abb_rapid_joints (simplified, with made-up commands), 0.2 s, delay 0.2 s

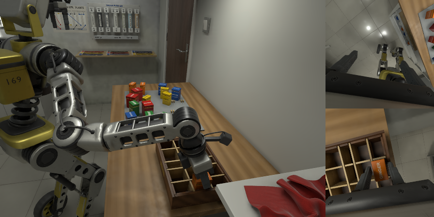R joints 129 132 -97 77 -116 86 -13, 95 -754 82, 24 -24 -94, -70 -71 0, 42. L joints -9 139 42 101 144 -100 39, 325 240 411, 0 0 -100, 0 -100 0, 110. Torso joints 373. Base. Camera -294 -850 507, 75 47 -47, 55 -83 4
T_ROB_R: MoveAbsJ [128.6,131.6,-96.7,76.7,-116.3,85.9,-12.5], v10, fine, tool0;
T_ROB_R: g_MoveTo 42.1;
T_ROB_L: MoveAbsJ [-8.6,138.8,42.0,101.3,143.5,-99.9,39.3], v10, fine, tool0;
T_ROB_L: g_MoveTo 110.0;
Set_torso [373.1];
Set_base [0.0,0.0,0.0];

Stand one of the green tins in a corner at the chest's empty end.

T_ROB_R: MoveAbsJ [126.8,130.4,-93.0,79.1,-115.0,89.8,-12.0], v150, fine, tool0;
T_ROB_R: g_MoveTo 57.1;
Set_base [0.1,0.0,0.0];
